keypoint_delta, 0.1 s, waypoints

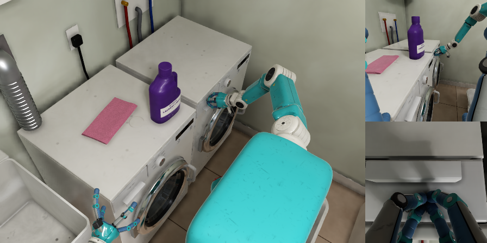R 182 1185 1174, -67 56 49, -74 -59 -34, 0, tips 0 -7 122, 9 0 124, 0 6 122, -7 0 122. L -169 957 470, 34 -3 94, 66 -71 -26, 126, tips 0 89 113, 89 0 112, 0 -89 112, -90 0 112. Camera 1983, 3 76 65, 100 -4 0

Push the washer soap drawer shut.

R494499505501502501495497497t500500500i499500501m500502501r498500502 L499500501500502501499501500t500499501i500500500m500500500r500500500
